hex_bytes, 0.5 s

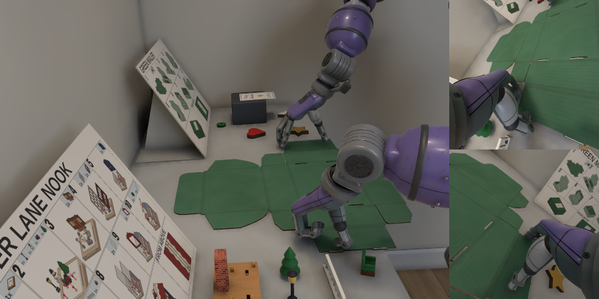R 185 474 1101, 7 100 0, -100 7 0, 96, tips 15 -12 123, 21 106 124, 4 107 125, -13 107 122. L 148 491 658, 11 99 -12, 70 -16 -70, 28, tips 16 -17 106, 16 -76 108, 6 -44 74, -10 -40 66. Base. Camera 1273, -3 40 92, 100 7 0

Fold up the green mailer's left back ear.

7E56465997C17F65F5000800800800800800800800800800800800800800800800800800800B61800800800800800800800800800800800800800800800
